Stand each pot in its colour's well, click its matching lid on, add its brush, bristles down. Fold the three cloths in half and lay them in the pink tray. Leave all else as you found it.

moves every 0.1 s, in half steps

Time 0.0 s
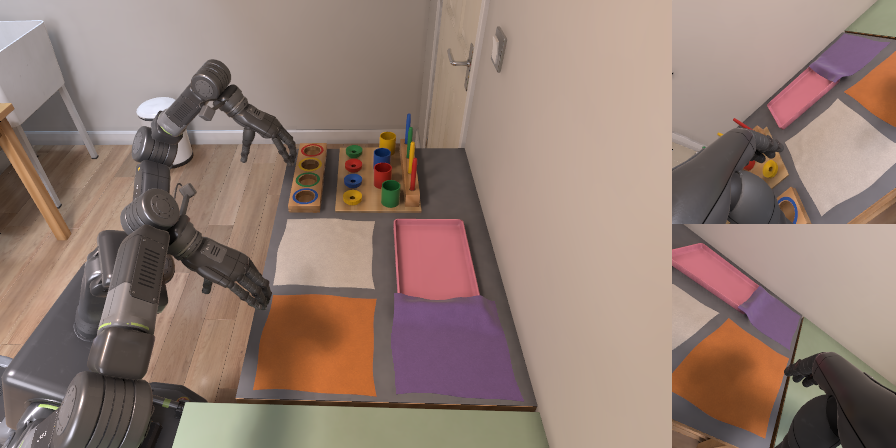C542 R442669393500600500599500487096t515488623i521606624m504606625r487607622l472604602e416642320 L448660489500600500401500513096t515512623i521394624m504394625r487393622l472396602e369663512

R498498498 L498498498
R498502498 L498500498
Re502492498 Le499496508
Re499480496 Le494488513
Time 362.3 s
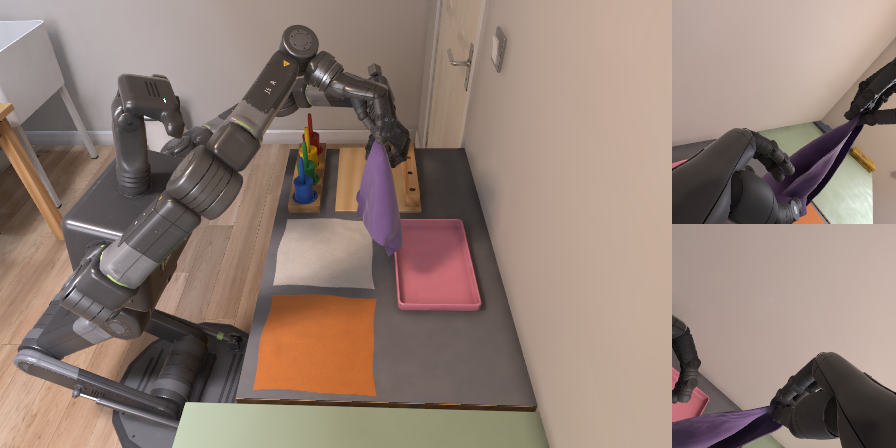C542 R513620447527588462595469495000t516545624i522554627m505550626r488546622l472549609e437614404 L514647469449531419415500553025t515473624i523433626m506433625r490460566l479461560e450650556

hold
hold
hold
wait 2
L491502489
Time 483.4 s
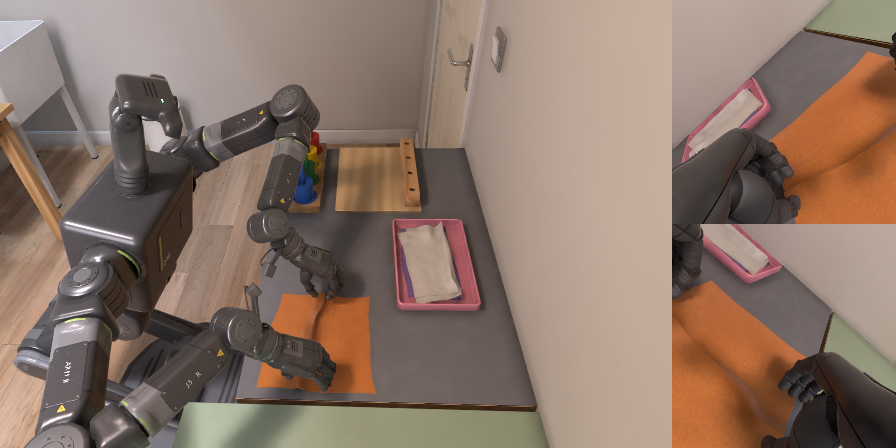C542 R473714376501600503600499506053t515513625i521581626m504581625r487581622l472584609e397665313 L480713427501600500401501511021t515471624i521435625m504435625r487434621l472433609e466634503

L500500502500496500500t500506500i500494500m500494500r500494500l500494500
L500500502500496500500t500502500i500498500m500498500r500498500l500498500
L498500502500496500500t500508500i500492500m500493500r500493500l500492500
L498502502t500508500i500492500m500492500r500492500l500492500
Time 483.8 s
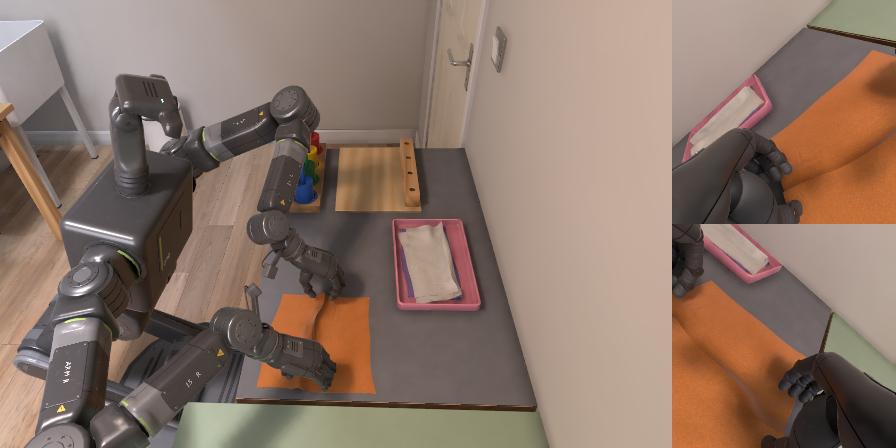C542 R473714376501600503600499506053t515513625i521581626m504581625r487581622l472584609e397665313 L480714427501600500400501508032t515477624i521430625m504430626r487429622l472427609e466635502

L498510502500498500500t500507500
L500518502
L500516502
L498510502
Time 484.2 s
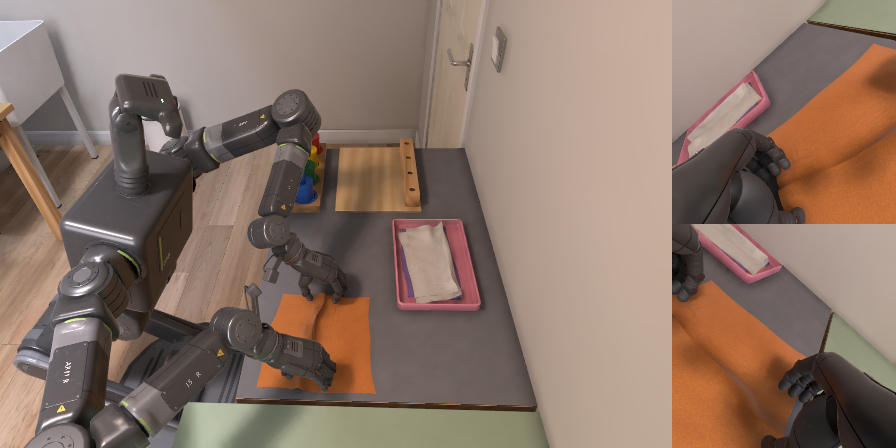C542 R473714376501600503600499506053t515513625i521581626m504581625r487581622l472584609e397665313 L480717427501600500400501507045t515483624i521423625m504423626r487422622l472421609e467637501

L498506502
L498504502
L498504502
Lt500498500i500502500m500502500r500502500l500502500
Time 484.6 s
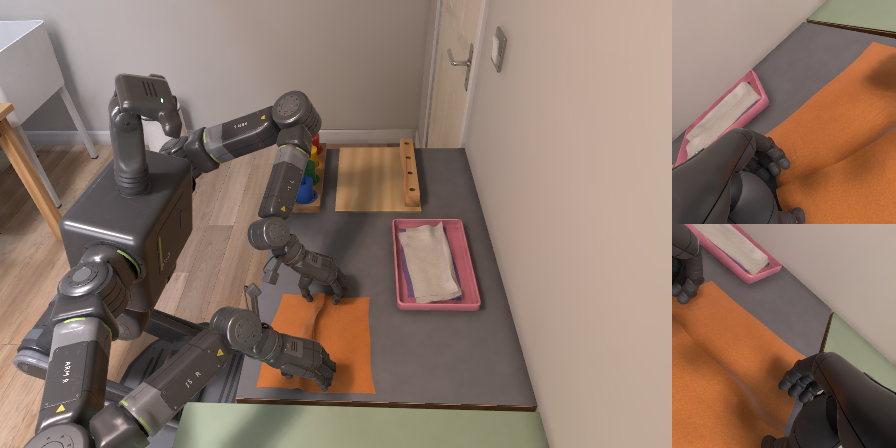C542 R473714376501600503600499506053t515513625i521581626m504581625r487581622l472584609e397665313 L480718427501600500400501507045t515483624i521423625m504423625r487422622l472421609e467637501

Lt500495500r500506500l500506500
Lt501490499i500504499m500503499
Lt501486498i500506499m500504499
Lt501484497i500506499m500505499r500502500
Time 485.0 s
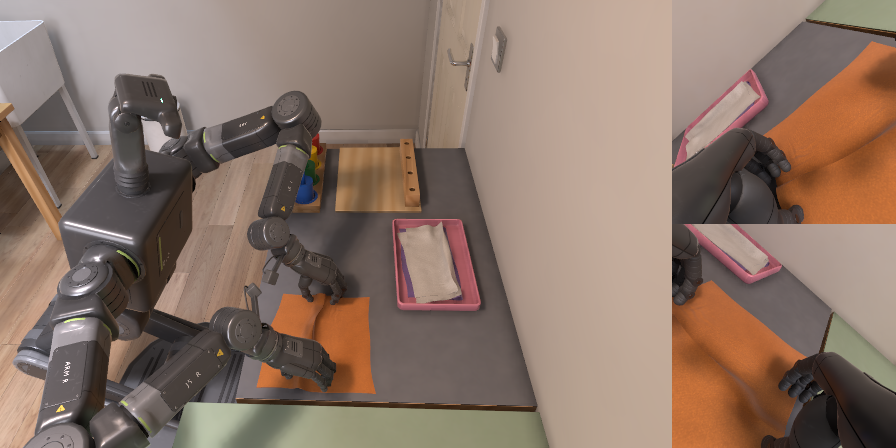C542 R473714376501600503600499506053t515513625i521581626m504581625r487581622l472584609e397665313 L480718427501600500400501507036t515478624i521429624m504426625r487428622l472426609e467637501

Lt502477495i500509499m500506499r500502500l501501500
Lt502485497r500503500l501503500
Lt501496500i500504500m500504500r500504500l500505500
Lt500504502m500503501r500505500l500505500
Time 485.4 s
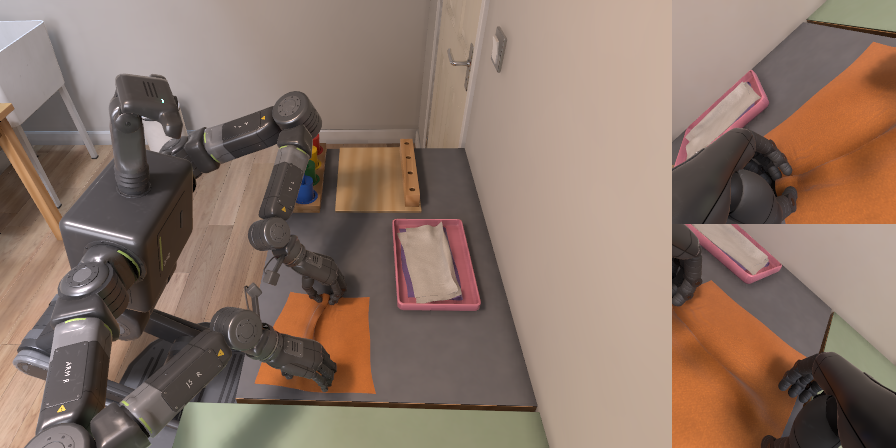C542 R473714376501600503600499506053t515513625i521581626m504581625r487581622l472584609e397665313 L480718427501600500400501507016t517462621i521432624m504431624r487432622l472430609e467638501

Lt499506502i500502500r500504500l500504500
Lt499505502i500502500r500503500l500503500
Lt499506501i500499500m500500501r500499500l500500499
Lt499508502i500497501m500498501r500496500l500496500
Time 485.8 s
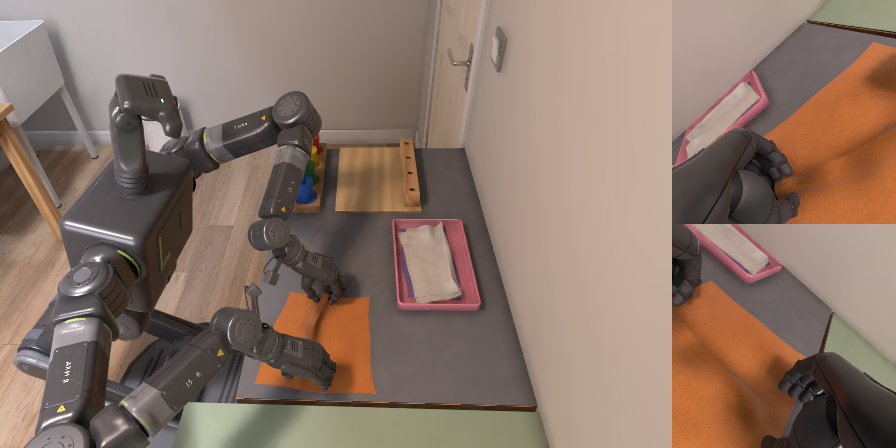C542 R473714376501600503600499506053t515513625i521581626m504581625r487581622l472584609e397665313 L480718427502600500400502507022t515469623i521433625m504431625r487434622l472433609e467638501

Lt499509502i500496501r500493500l500493500
Lt500509501i500496500m500497500
Lt500509501i500496500l500497500
Lt500510501
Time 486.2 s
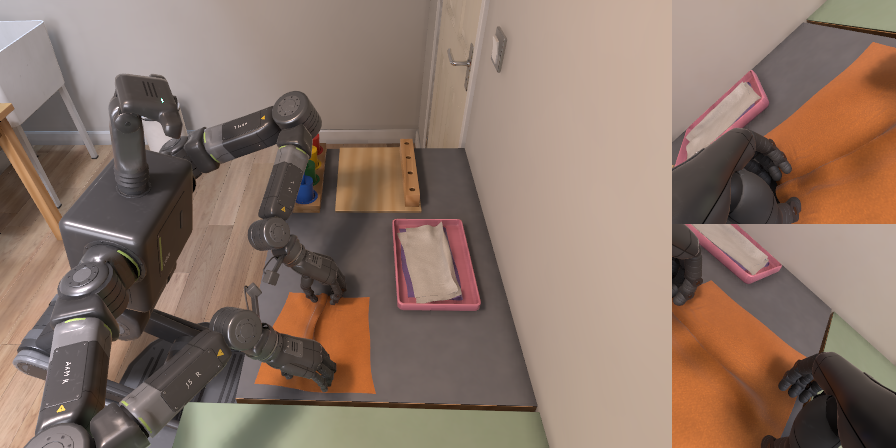C542 R473714376501600503600499506053t515513625i521581626m504581625r487581622l472584609e397665313 L480718427501600500400501507028t515473623i521429625m504429625r487428622l472427609e467638501

Lt500510501i500497501m500497501
Lt500505501i500500501m500501501r500502500l500502500
Lt500499500m500500501r500505500l500505500
Lt501490498i500504499m500502499
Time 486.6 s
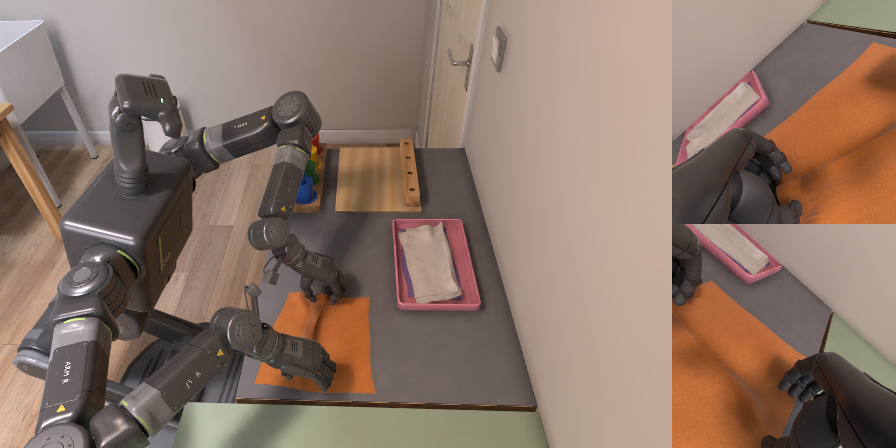C542 R473714376501600503600499506053t515513625i521581626m504581625r487581622l472584609e397665313 L480718427501600500400501507031t515475624i521429626m504429625r487431622l472430609e467637501

Lt501484496i500507498m500504498r500504500
Lt502483496i500509498m500505499
Lt501485495i500511497m500505499l500501500
Lt501487495i500512497m500505499r500502500l500502500
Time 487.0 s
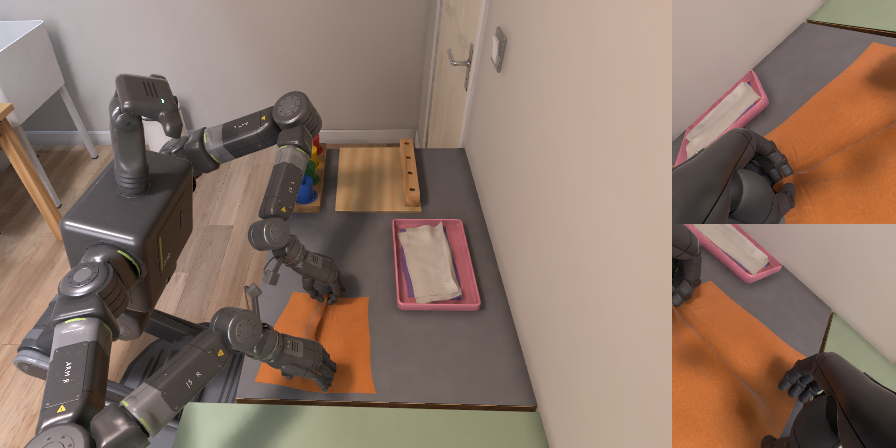C542 R473714376501600503600499506053t515513625i521581626m504581625r487581622l472584609e397665313 L480718427501600500400501507008t517458620i521435624m504434624r487434622l472431609e467638501

Lt501490497m500505499r500503500l500503500
Lt501493498i499506499m500505499r500503500l500504500
Li499507499r500503500
Lt500495499i500507499m500502500r500503500l501503500
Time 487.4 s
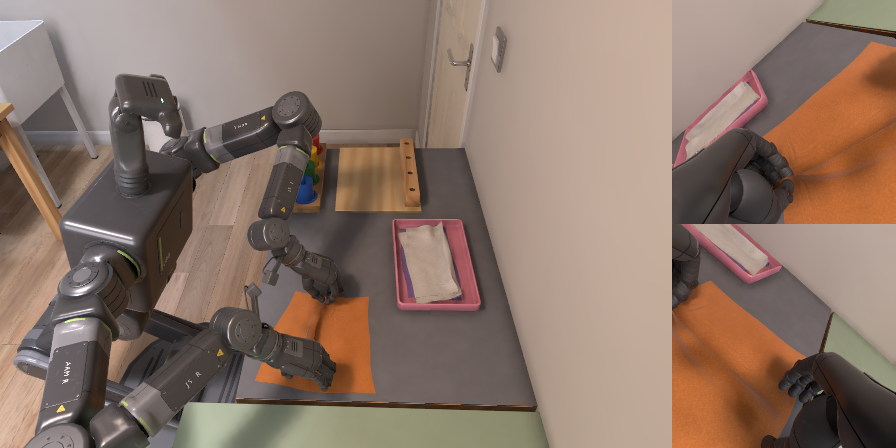C542 R473714376501600503600499506053t515513625i521581626m504581625r487581622l472584609e397665313 L480718427501600500400501507000t517453619i520440624m504440623r487438622l472436609e467638501

Lt500498500i500505499m500501501r500503500l501503500
Lt500501501i500503499r500503500l500503500
Lt499504502i500502500m500500501r500503500l500503500
Lt499506503i500501501m500499501
Lt499506503i500500501
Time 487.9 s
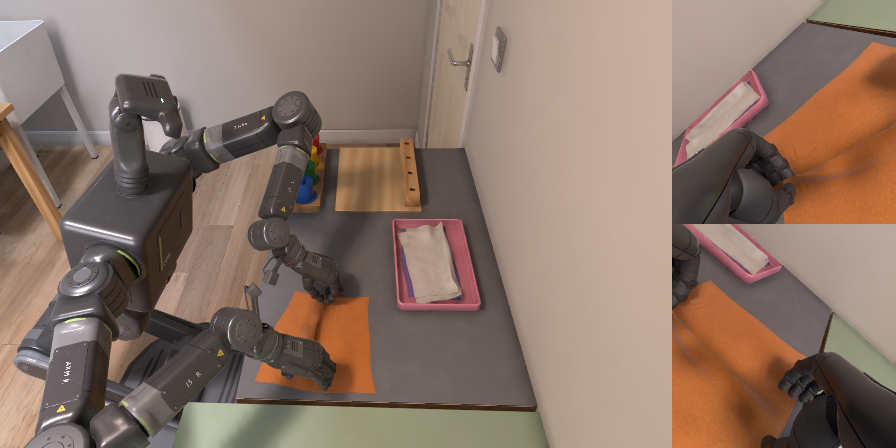C542 R473714376501600503600499506053t515513625i521581626m504581625r487581622l472584609e397665313 L480718427501600500400501507002t516457621i521441624m504440624r487442622l472440609e467638501

L495502503t499507502i500498501m500498501r500498500l500499500
L494502503t500508502i500497501m500498501r500496500l500496500
L492502503t500513502i500494501m500495501r500491500l500493500
L492502503t500509501i500497500m500498500r500496500l500495500
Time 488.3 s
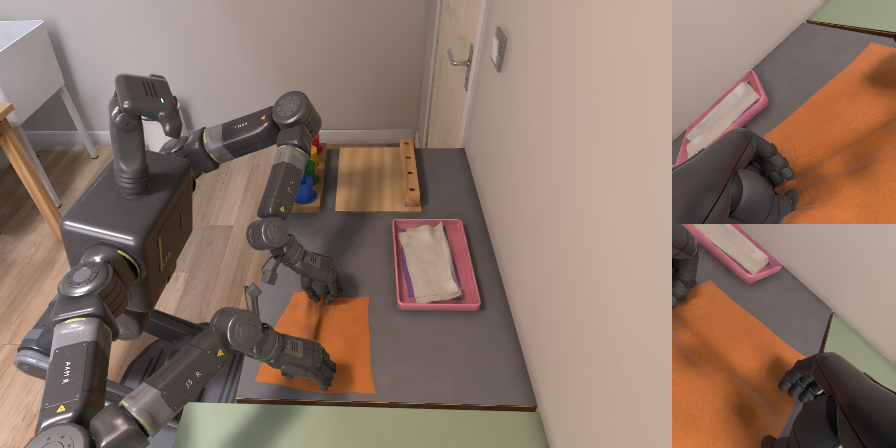C542 R473714376501600503600499506053t515513625i521581626m504581625r487581622l472584609e397665313 L479718427501600500400501507011t515464623i521438625m504437625r487438622l472436609e467637501

L492502503t500513501i500492500m500493500r500493500l500493500
L492502503t499509501i500496500m500497500r500499500l500498500
L490502503t500514501i500491500m500492500r500494500l500494500
L492502503r500497500l500497500
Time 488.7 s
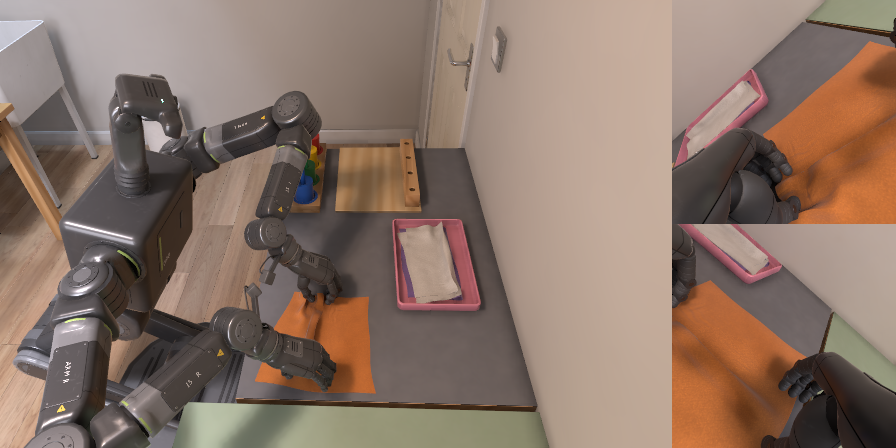C542 R473714376501600503600499506053t515513625i521581626m504581625r487581622l472584609e397665313 L478718427501600500400501507027t515473624i521431625m504430625r487431622l472429609e467637500

L492502503t500516501i500490501m500491501r500494500l500494500
L492502503t500515501
L490502503t500516500i500492500m500493500r500495500l500495500
L492502503t500514500i501492500m501493500r500496500l500496500
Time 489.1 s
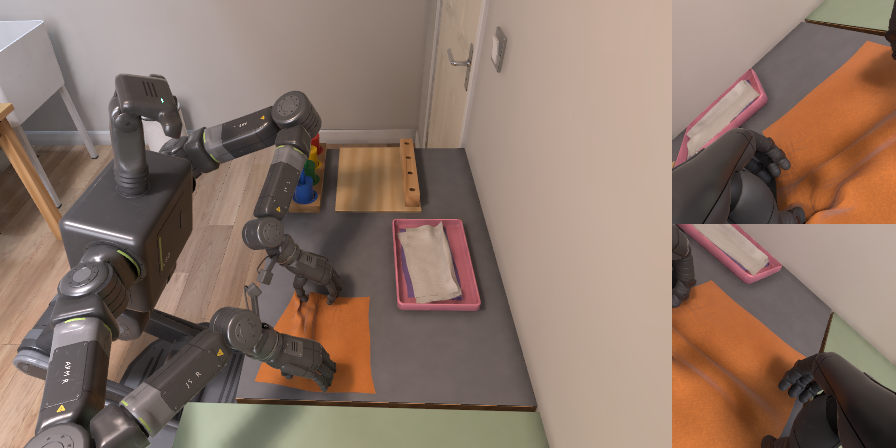C542 R473714376501600503600499506053t515513625i521581626m504581625r487581622l472584609e397665313 L477718428501600500400501507047t515485624i521423625m504423625r487425622l472423610e467637500

L492502503t500513500i501492500m501493500r500496500l500496500e499498494
L492502503t500511499i500493499m500493500r500496500l500495500e499496496
L492502503t500509499e499496496
Lt500496500i500502500m499500500r500502500l500502500e500500498
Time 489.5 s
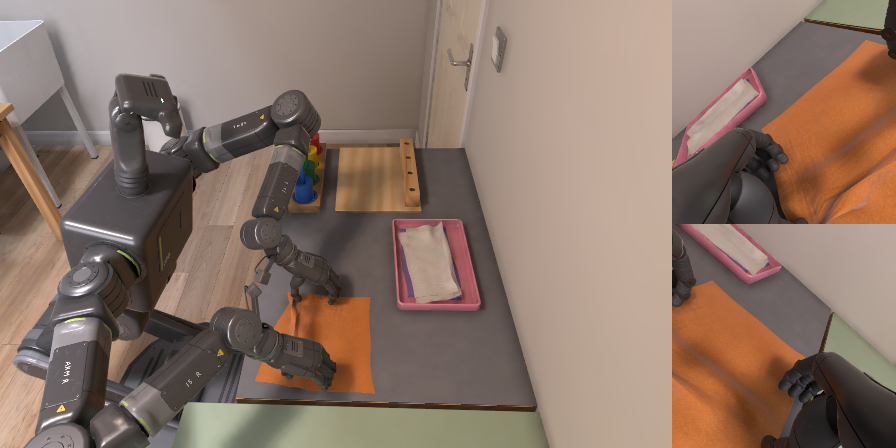C542 R473714376501600503600499506053t515513625i521581626m504581625r487581622l472584609e397665313 L476718428501600500400501507063t515494623i521415624m504416625r487421622l472418610e466636500

L495502503t501481500i500510500m500505500
Lt502469496i500516499m500510499
Lt503462492i499517498m500511499
Lt502473493m500508499r500503500l500503500
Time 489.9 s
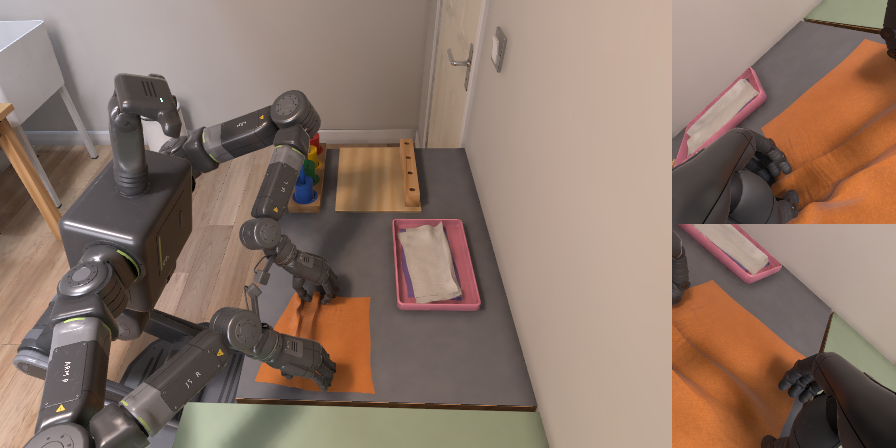C542 R473714376501600503600499506053t515513625i521581626m504581625r487581622l472584609e397665313 L475718428501600500400501507017t517460619i521433624m504425624r487424622l472422610e467636499

L498500502t500494499m500507500r500507500l500507500
Lt499506504i500502501r500508500l500508500
Lt499510505i500499501m500505501r500507500l500507500
Lt499508503r500505500l501505500
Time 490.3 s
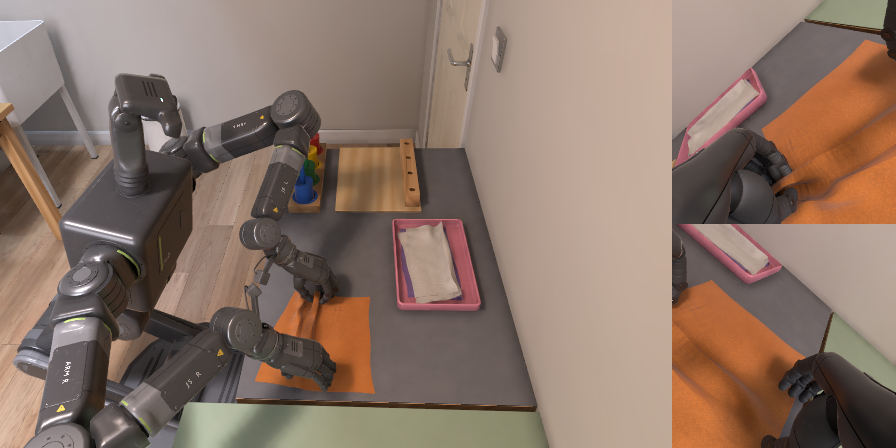C542 R473714376501600503600499506053t515513625i521581626m504581625r487581622l472584609e397665313 L475718428501600500400501507017t516464622i520435624m504428625r487433622l472431610e466636499

Lt499515503i501492501m500500501r500495500l501495500
Lt499518502i501488501m500494500r500490500l500488500
Lt499517501i500488501m500490500r500487500l500487500
Lt500516501i500491501m500489501
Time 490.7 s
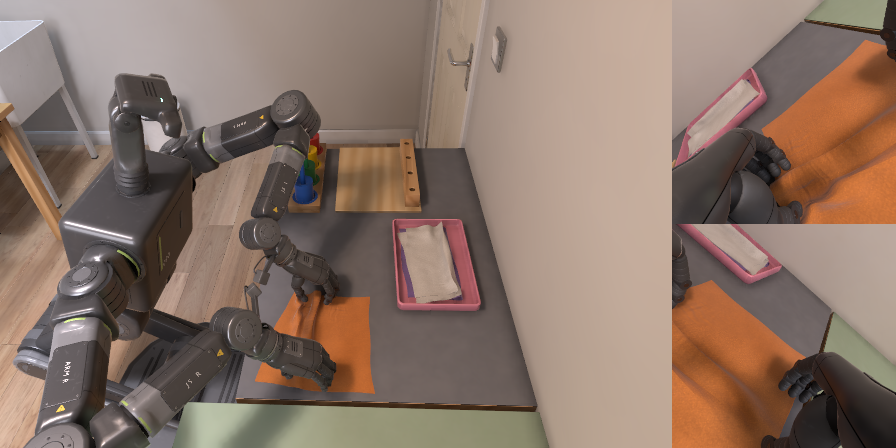C542 R473714376501600503600499506053t515513625i521581626m504581625r487581622l472584609e397665313 L475718428501600500400501507040t515479624i521424625m504422625r487423622l472419610e466636499

Lt500514501i500493501m500492501
Lt500512500i500494500m500494500
Lt500510500
Lm500498500
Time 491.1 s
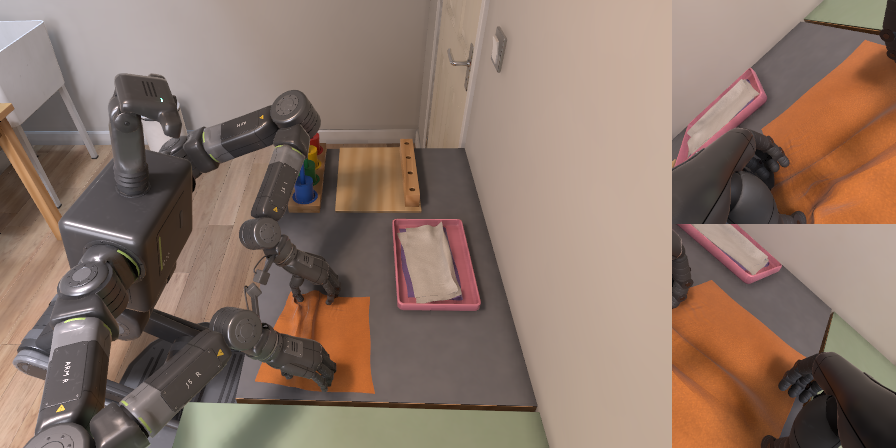C542 R473714376501600503600499506053t515513625i521581626m504581625r487581622l472584609e397665313 L475718428501600500400501507054t515487624i521419625m504417625r487420622l473418610e466636499

hold
L497500504t501507501i500497500m500499501r500498500l500498499
L497490504499502496500
L498478502499504494500t501507500m499498501r500497500l500497500
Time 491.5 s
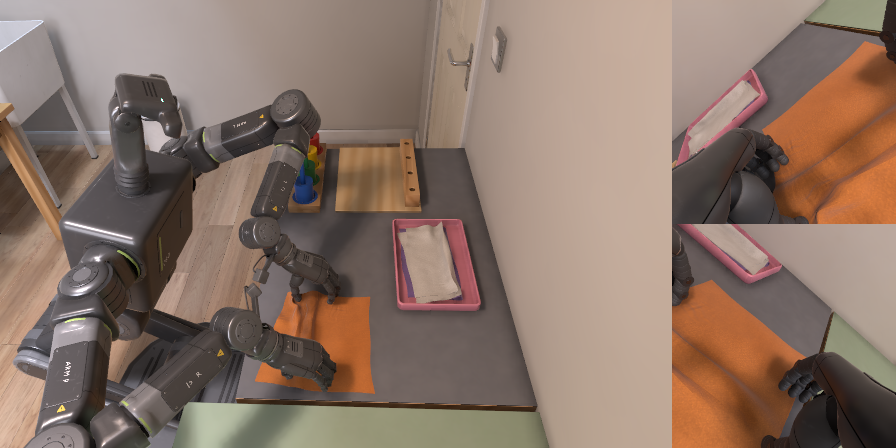C542 R473714376501600503600499506053t515513625i521581626m504581625r487581622l472584609e397665313 L475717428502600500400502508062t515493625i521416625m504416626r487419622l472416609e466636500

L500470502499506492500t500501500i500501500r500501500l500501500
L500470502499504490500t500499500i500499500m500499500r500496500l500499500
L496480499499504492500t499497500l500497500
L492488497499504492500t499500500i500496500m501497499r500494500l501496500
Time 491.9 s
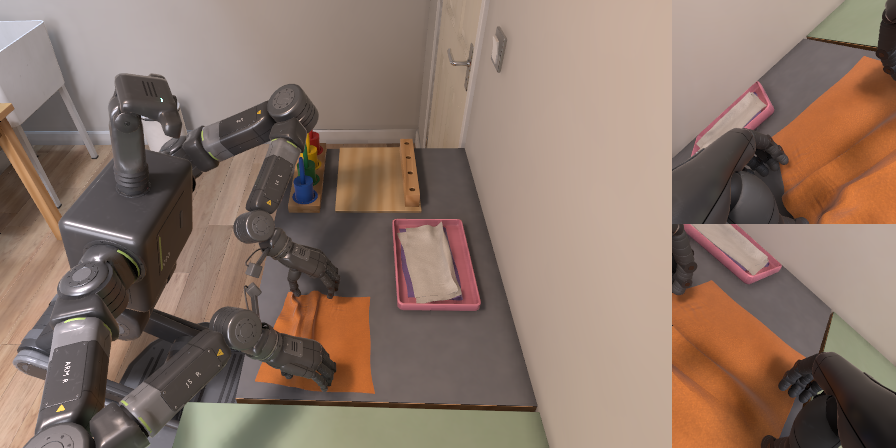C542 R473714376501600503600499506053t515513625i521581626m504581625r487581622l472584609e397665313 L475712427508600499401508511062t515493625i521415625m504415626r487415622l472413609e465633500

L492492497497502492500
L490492497497502492500t500503500i500496500m500497500r500496500l500498500
L490492497499502492500t500503500i500497500m500497500l500498500
L490492497499502492500t500503500i500497500m500497500r500497500l499495499
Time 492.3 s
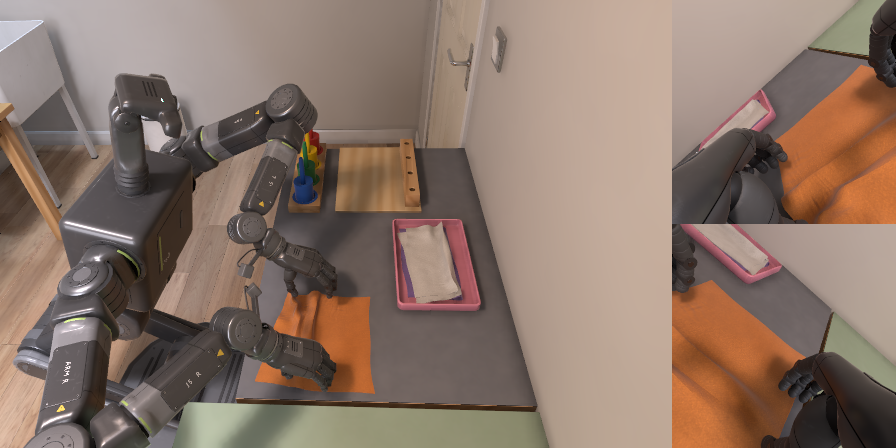C542 R473714376501600503600499506053t515513625i521581626m504581625r487581622l472584609e397665313 L474710426515599498402515513069t515495625i521411625m504411625r487410622l473410609e465632498

L492494497499502492500t500504500i500496500m500496500r500496500l500495498
L492496499499502492500i500497500
L494506501e498498488
L496514501
